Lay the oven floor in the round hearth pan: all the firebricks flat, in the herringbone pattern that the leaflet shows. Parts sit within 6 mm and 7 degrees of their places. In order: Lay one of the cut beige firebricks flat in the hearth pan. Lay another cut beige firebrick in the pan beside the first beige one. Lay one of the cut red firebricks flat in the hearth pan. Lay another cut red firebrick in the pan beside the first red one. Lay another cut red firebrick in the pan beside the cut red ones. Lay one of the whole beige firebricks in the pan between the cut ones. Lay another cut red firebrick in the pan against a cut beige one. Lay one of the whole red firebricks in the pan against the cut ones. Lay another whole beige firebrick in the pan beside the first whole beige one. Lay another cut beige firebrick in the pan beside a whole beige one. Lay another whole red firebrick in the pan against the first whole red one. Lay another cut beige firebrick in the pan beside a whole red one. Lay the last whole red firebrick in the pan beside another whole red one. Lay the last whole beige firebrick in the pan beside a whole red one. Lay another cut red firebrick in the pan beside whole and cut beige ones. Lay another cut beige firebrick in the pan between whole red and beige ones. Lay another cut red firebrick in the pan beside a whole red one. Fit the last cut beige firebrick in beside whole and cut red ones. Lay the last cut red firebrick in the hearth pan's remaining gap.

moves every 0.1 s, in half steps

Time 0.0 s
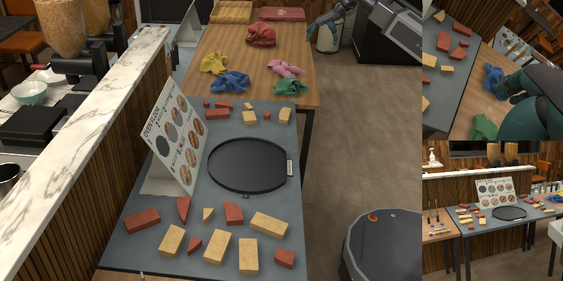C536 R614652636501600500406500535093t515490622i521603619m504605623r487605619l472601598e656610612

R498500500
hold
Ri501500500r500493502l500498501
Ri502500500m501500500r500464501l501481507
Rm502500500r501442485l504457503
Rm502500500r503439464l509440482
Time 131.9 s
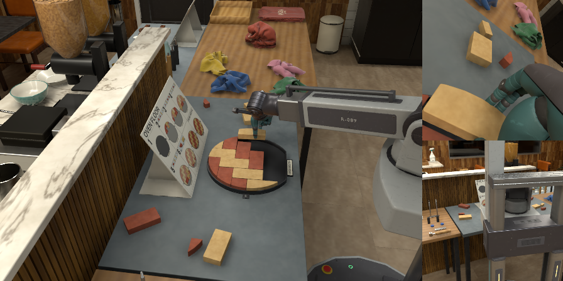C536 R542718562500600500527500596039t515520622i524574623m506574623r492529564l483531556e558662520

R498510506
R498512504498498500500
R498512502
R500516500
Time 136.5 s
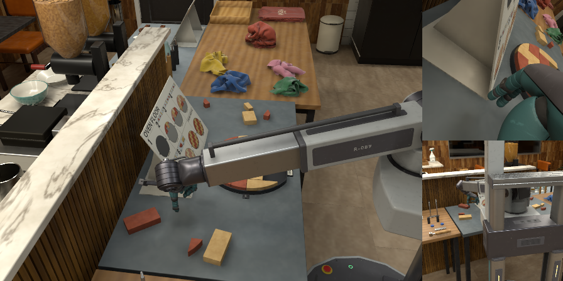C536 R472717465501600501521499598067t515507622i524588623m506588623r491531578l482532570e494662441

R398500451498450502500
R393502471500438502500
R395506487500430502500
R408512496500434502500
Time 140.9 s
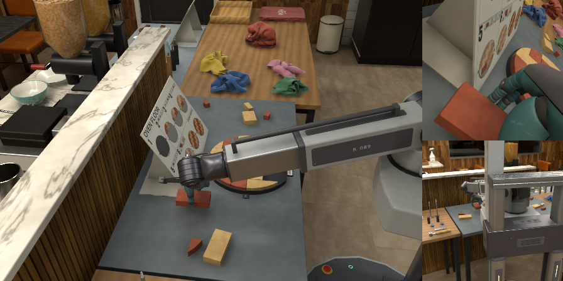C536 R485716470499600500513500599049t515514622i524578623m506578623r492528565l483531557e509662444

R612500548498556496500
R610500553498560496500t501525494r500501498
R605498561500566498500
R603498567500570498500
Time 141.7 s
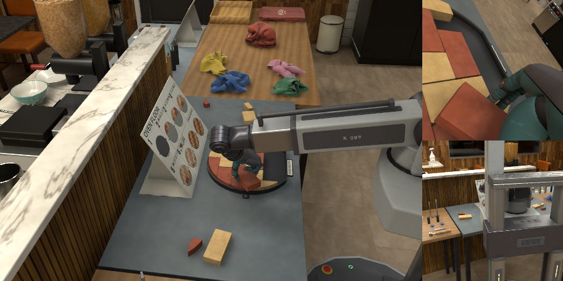C536 R530716497499600500591501542049t515514622i524578623m506578623r492529564l483531556e529661475

R599500571498574498500
R595504569498570498500
R581508560500562498500
R562512547500548498500
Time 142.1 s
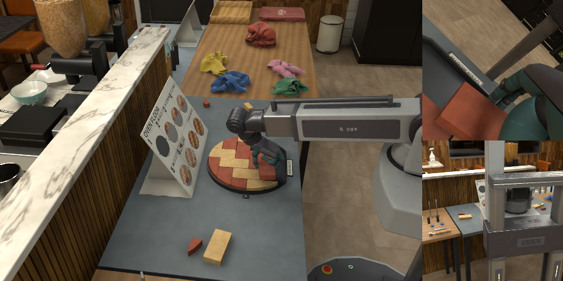C536 R547718509499600500600501500049t515514622i524578623m506578623r492529564l483531556e542661496

R539510530500530498500
R515504513
R504500504500502498500
hold
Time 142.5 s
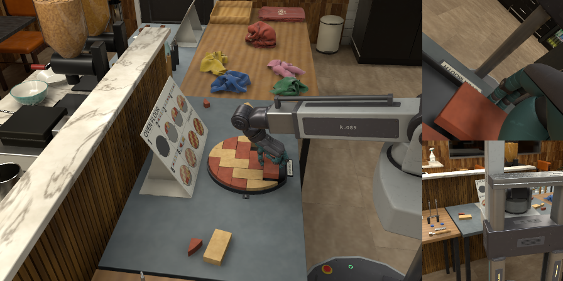C536 R552719513500600500599500486049t515514622i524578623m506578623r492529564l483531556e546663503

hold
R500502504
R504506506500500502500
R506510504501500512500
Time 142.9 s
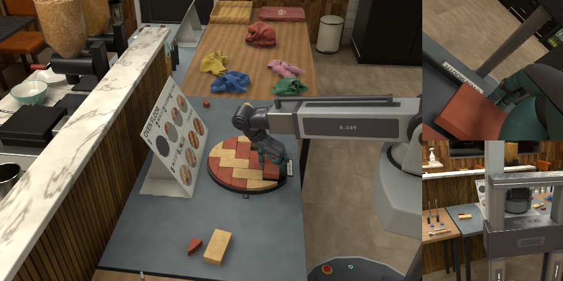C536 R552720513498600500599502486049t515514622i524578623m506578623r492529564l483531556e546663503

R508512502505500522500
R510514500505500528500
R510518500505500530500
R506518500503500524500
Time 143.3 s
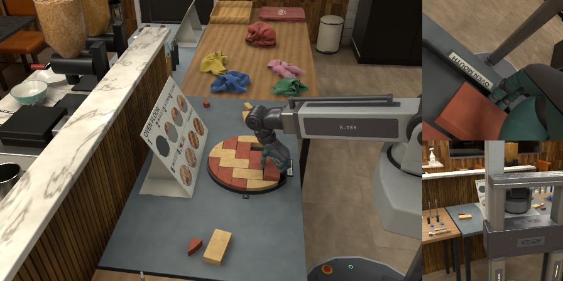C536 R554724513478598503597522487049t515514622i524578623m506578623r492529564l483531556e557662501

R504514498501500516500
R500510498502500508500
R496506498t501519496i499490499m500490498
R496502500t500507499i500497500m500497499
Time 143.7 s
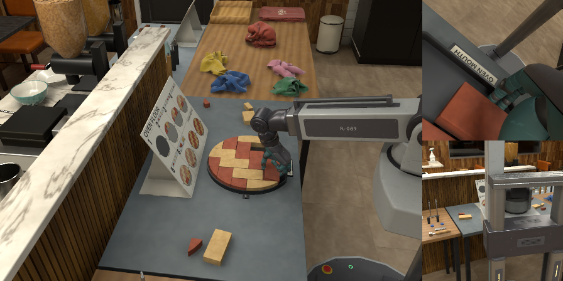C536 R553726513473596504595527487050t515514622i524579623m506579623r492529564l483531556e561663500

Rt500499500i500501500m500501500r500499500
Rr500500499
Rt500499500r500500499
Ri500501500m500501500r500501500
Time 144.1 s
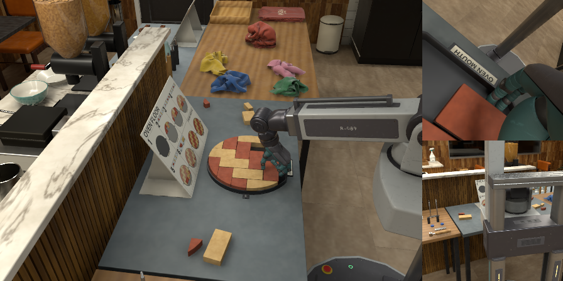C536 R553726513473596504595527487052t515513622i524580623m506580623r493528564l483531556e561663500

Rt500497500i500504500m500504500r500500503l500500502
Rt500498500r499501509l499500509
Rr499501508l499500506
Rr499501505l500501509
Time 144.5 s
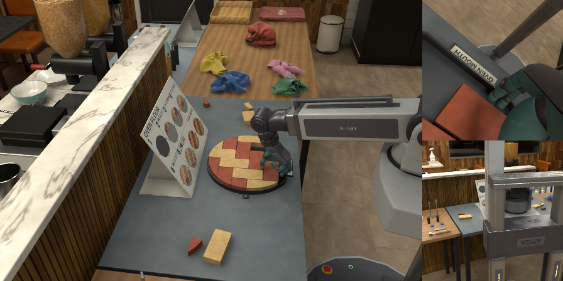C536 R553726513473596504595527487058t515510622i524583623m506584623r492529573l482531563e561663500

Rt500499500i500502500m500502500r499502505l500501507
R496496502r500501503
R492492502r500501503
R490494504l500501502
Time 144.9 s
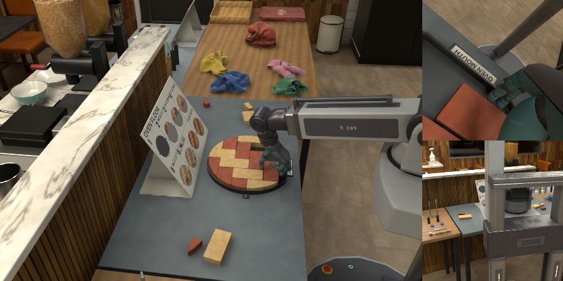C536 R553725513473596504595527487061t515510622i524585623m506585623r491531578l482532569e560663500

R488500503l500501502
hold
hold
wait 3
R498500500
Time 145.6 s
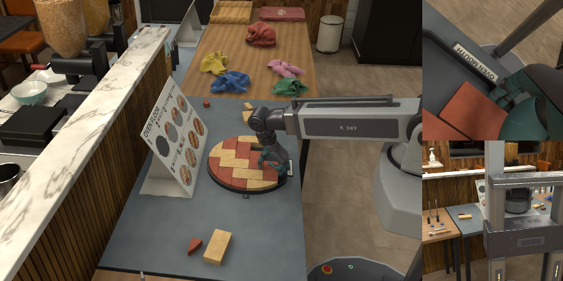C536 R551725513473596504595527487061t515509622i524586623m506586623r491531578l482532570e559663500

R496500500
hold
hold
hold
R502498500
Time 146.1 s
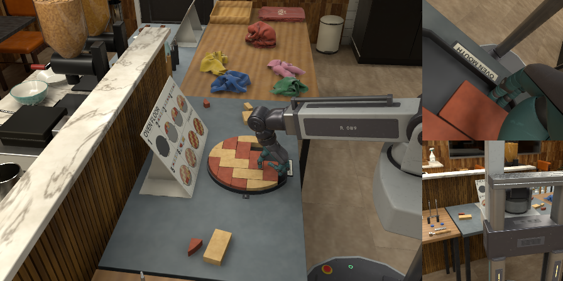C536 R551725513473596504595527487062t515509622i524586623m506586623r491531578l482532570e559663500

R504492500
R502480500498500490500
R494468498497496480500t500498500i500502500m500502500
R479464479497478476500
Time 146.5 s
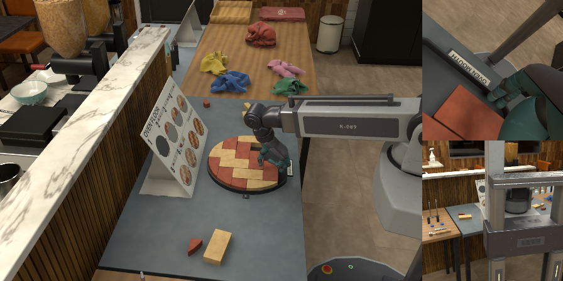C536 R551720512482598502598518490063t515509622i524587623m506587623r491531578l482532570e556660500

R468468458499456474500
R457480438501438474500
R450494425503428476500
R448500419505422486500
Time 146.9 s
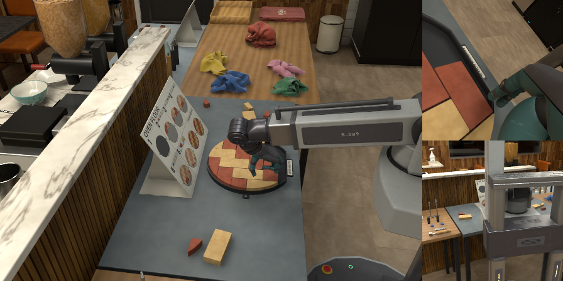C536 R544717500498600499596502529065t514508622i524588623m506588623r491531578l482532570e543660483

R450500419502422496500
R452500422500422500500
R452500422498422500500
R452500422498422502500
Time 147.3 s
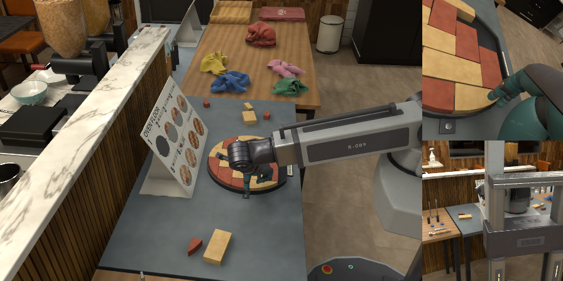C536 R533716482501600500563499577065t514508622i524588623m506588623r491531578l482532570e542661458

R452502422498424502500
R452502422500424502500
R452500422498422502500
R452500422498422502500
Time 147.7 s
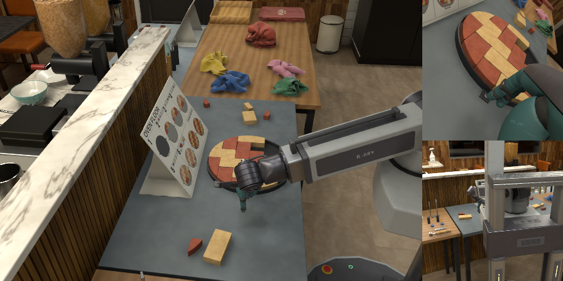C536 R522716463501600501504499600065t514508622i524588623m506588623r491531578l482532570e547660441

R452500424498422502500
R452500424498422502500
R452500424498422502500
R452500422498422502500
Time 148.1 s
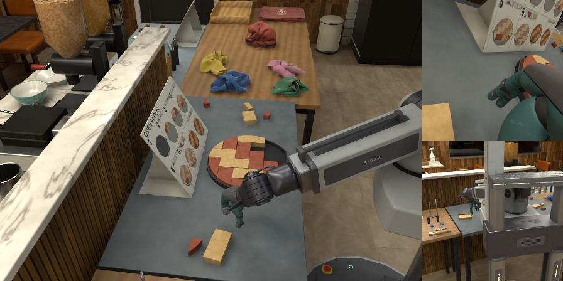C536 R512717445501600502448499586065t514508622i524588623m506588623r491531578l482532570e551660431

R452500424496422502500
R452504426496424502500
R453510430496430504500
R463516444496444504500
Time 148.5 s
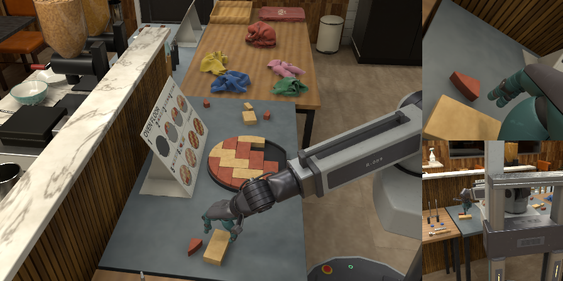C536 R503718431501600501415500552065t514508622i524588623m506588623r491531578l482532570e551661427

R474516461496458502500
R485510481498478502500
R494502498498492502500
R498500504
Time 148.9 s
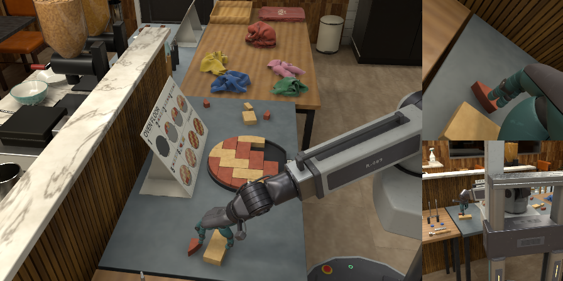C536 R500720425500600501406499533065t514508622i524588623m506588623r491531578l482532570e550663426

hold
R500502502
R502516500
R502532498
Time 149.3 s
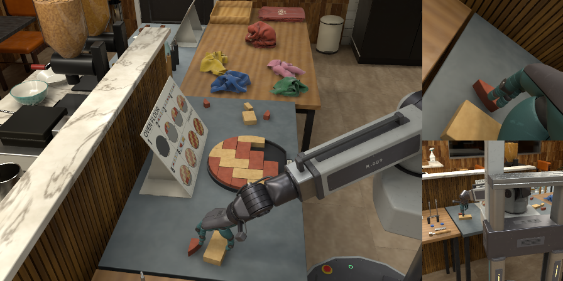C536 R500722425500600501406499534065t514508622i524588623m506588623r491531578l482532570e550664427

R502540500
R500540502t501503500i500501500m500498500
R500530502t501507500i500498500m500495500
R498516502t500510500i500494500m500492500
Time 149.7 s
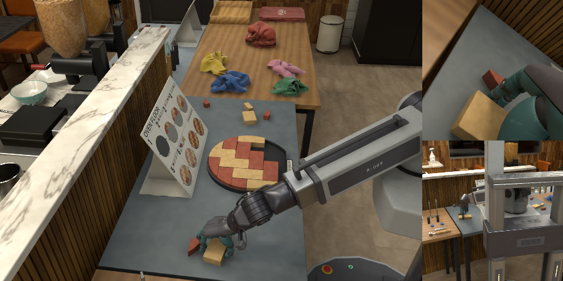C536 R500730424500600500406499534059t515512622i524587623m506584623r491531578l482532570e550671426

Rt500510500i500491500m500490500
Rt500502500i500490500m500495500
Rt500500499i500501500m500497499
R500500502t501515497i499495500m500490497r500499497l501499498
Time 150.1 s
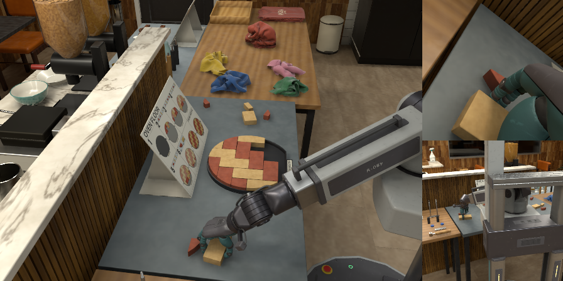C536 R500730424500600500406499534053t515513622i524581623m506580623r491531578l482532570e550671426

Rt502530492i499489499m500484495r500499496l501499496
Rt503533490i499484499m499482495r500499496l502499496
Rt503534489i499482498m499478494r500499496l502500496
R500498504t503534489r500499496l502500496
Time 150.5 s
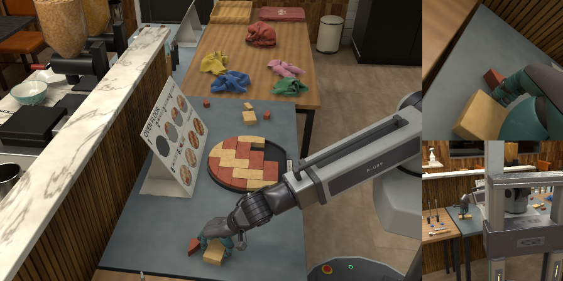C536 R500730424500600500406499534049t515516622i524580623m506580623r492530574l483531565e550671426

Rr500499496l501499496
Rr500499496l501499496
Rr500499496l500499496
hold
Rr500499496l500500498
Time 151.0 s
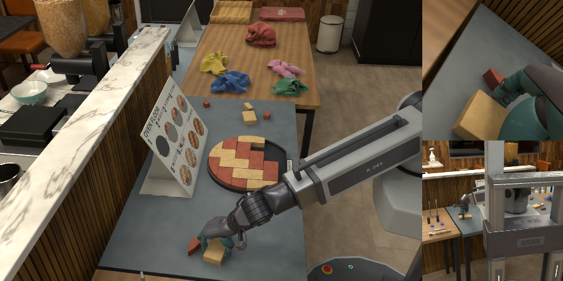C536 R500730425500600500406500534049t515516622i524579623m506579623r492529569l484530560e550671426

R500498502
R500488502r500500496l500501499
R500472502
R498452506500496500500
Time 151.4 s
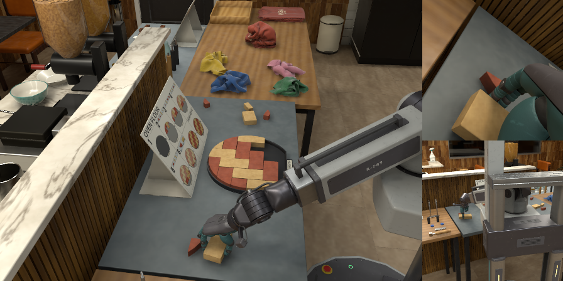C536 R500726425500600500406499533049t515516622i524579623m506579623r492528566l483531557e550669426

R497434516500492500500
R492436544500482500500r500501497l501500500
R480464577500468500500
R475488603500460500500
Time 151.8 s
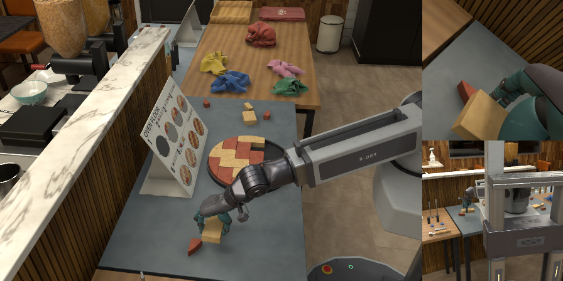C536 R499716433500600500402500520049t516515622i524579623m506579623r492529565l483531556e550660437

R476498613500456500500
R488498620500456500500
R504498624502456502500
R524498625502456502500
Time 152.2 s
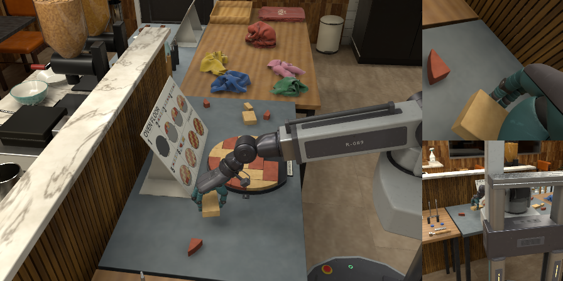C536 R497716461500600500401500484049t516516622i524579623m506579623r492529564l483531556e547660464

R542498624502454500500
R560498621502454500500
R578498616502456500500
R593500611502456500500
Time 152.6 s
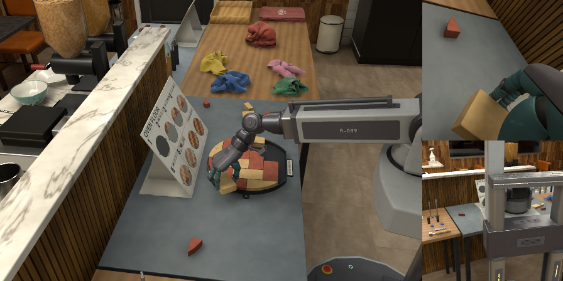C536 R511716487499600500412499452049t516515622i524579623m506579623r492529564l483531556e555660491

R605500603500454498500t501535488l500500501
R611500596502454498500
R612500592502454498500
R598500591502454496500
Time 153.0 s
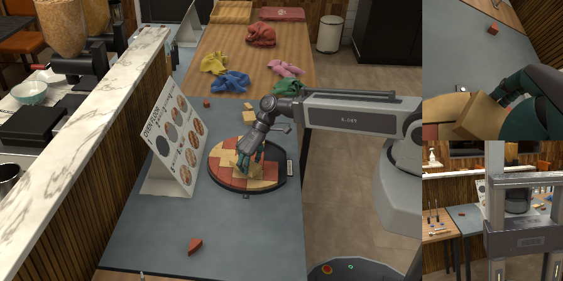C536 R534716507498600500433498426049t515516622i524579623m506579623r492529564l483531556e569660513

R577500598502454496500
R559500603502454496500
R551502609502454494500
R547502606502456494500
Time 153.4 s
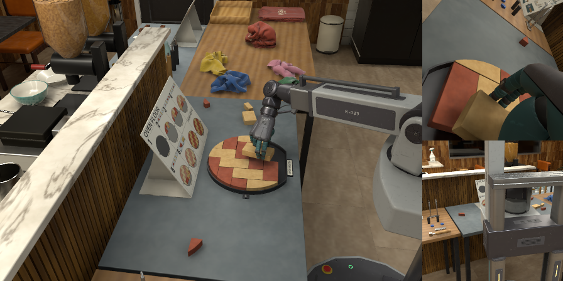C536 R546716527498600500457499410049t514516622i524579623m506579623r492529564l483531556e572661536

R545506602502458496500
R538510588502462496500
R529512569502470496500
R518510543502482496500
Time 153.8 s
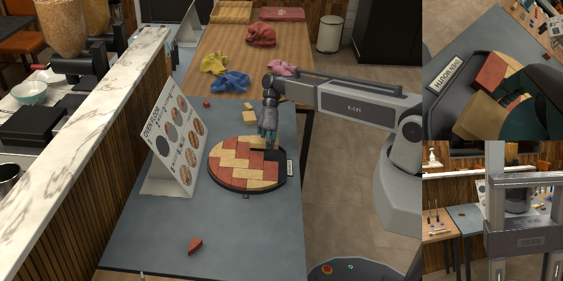C536 R555718547499600499484499401049t514516622i524579623m506579623r492529564l483531556e571663554

R507504518
R500500502502498498500
hold
hold
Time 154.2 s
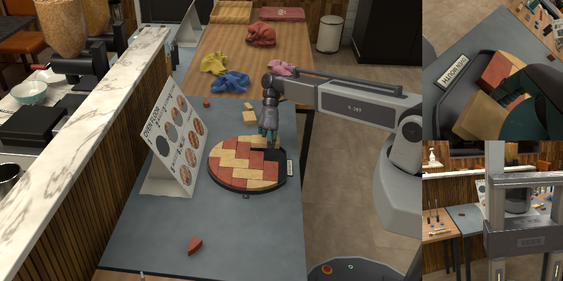C536 R555719548500600500486500401049t514516622i524579623m506579623r492529564l483531556e570663556

hold
hold
R498498500t504535489
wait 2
R498508498500498500500
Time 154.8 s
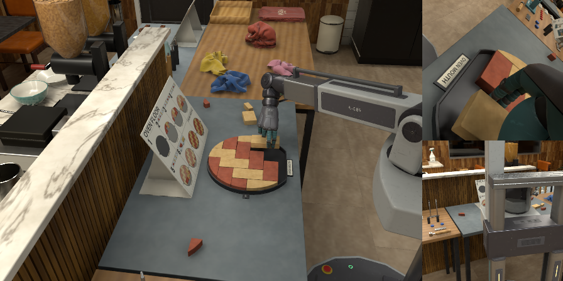C536 R555719548500600500486500401049t515515622i524579623m506579623r492529564l483531556e570663556

R496516498500496500500
R496516500
R498512500
R500512500
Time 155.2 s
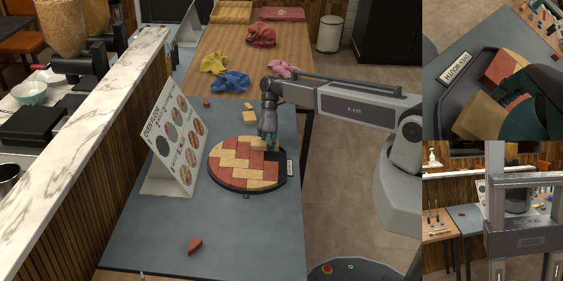C536 R555722547500600500487500401049t515515622i524579623m506579623r492529564l483531556e569666556

R500516500
R498518500
R498518500
R498518500
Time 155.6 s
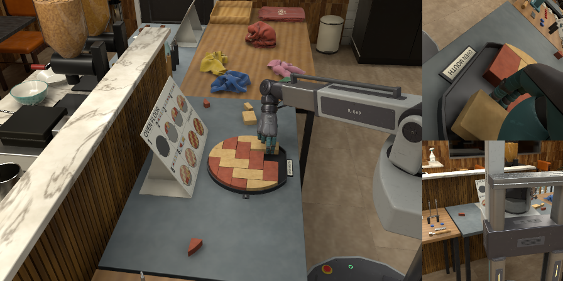C536 R555726547500600500487500401049t516515622i524579623m506579623r492529564l483531556e569670556

R500516500
R498510500t501535488
R496506500
hold
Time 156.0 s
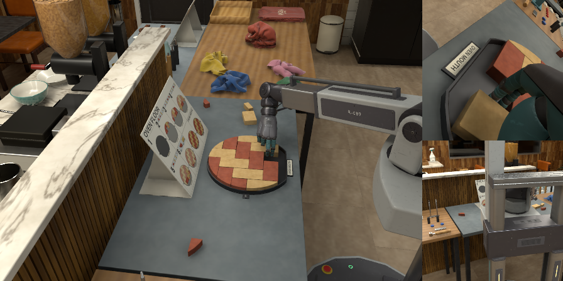C536 R555729547500600500487500401049t516515622i524579623m506579623r492529564l483531556e569672556

hold
R498498500
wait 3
R498500500t500530491i498485498m500482495
Rt500513498i499494500m500492499r500500499
Rt500499500i500501500m500501500r500500499l500500499
Rr499500500l499500500
Ri500501500m500501500r499500500l500500501
Rt500500499i500501500r500500501l500500501
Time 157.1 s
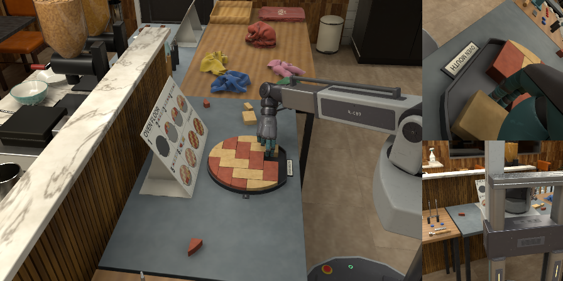C536 R555729547500600500487500401053t516513622i524581623m506581623r492529564l482531556e569672556

Rt500499500i500502500m500502500r501500500l501500500
Rt500495500i500505500m500505500r500500503l501500502
Rt499496500i500504500m500503500r500500505l500500502
Rt499496500i500505500m500504500r500499506l500500508
Rt499499500i500502500r499502507l500500510
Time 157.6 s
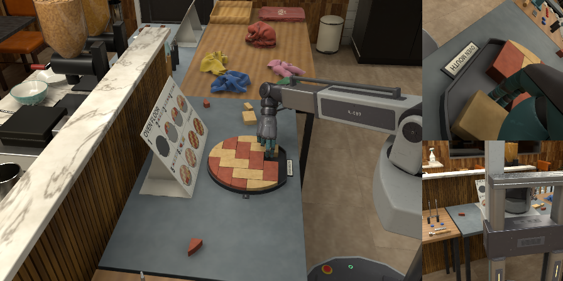C536 R555729547500600500487500401062t516508622i524586623m506585623r492529569l483531559e569672556

R500488500r499502508l500501509
R500472500t500501500i500499500r500501503l500500505
R498448496r500501503l500501502
R496428490t500502500i500502500m500499500l500501503
